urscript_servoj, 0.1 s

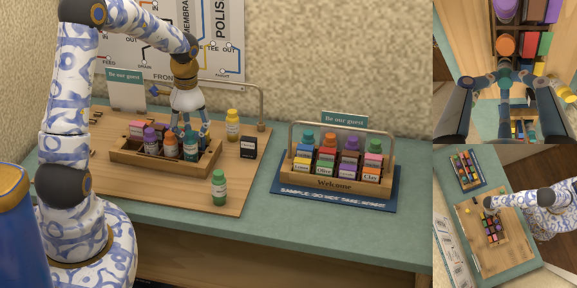R joints -3 27 -25 107 15 49 4, 483 -124 125, 0 0 -100, 84 -54 0, 21, tips 0 -18 146, 16 9 146, -17 10 146. Torso joints 536. Base. Camera -830 -599 1091, 78 24 -58, 27 -96 -3
servoj([-0.0570, 0.4719, -0.4293, 1.8635, 0.2576, 0.8600, 0.0757])
rq_move(217)
set_thumb([0.000, -0.018, 0.146])
set_index([0.016, 0.009, 0.146])
set_middle([-0.017, 0.010, 0.146])
set_torso([0.536])
set_base([0.000, 0.000, 0.0000])

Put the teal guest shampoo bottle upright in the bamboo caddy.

servoj([-0.0481, 0.4928, -0.4186, 1.8780, 0.2716, 0.8232, 0.0632])
rq_move(243)
set_thumb([0.000, -0.003, 0.139])
set_index([-0.003, -0.001, 0.135])
set_middle([0.002, -0.001, 0.135])
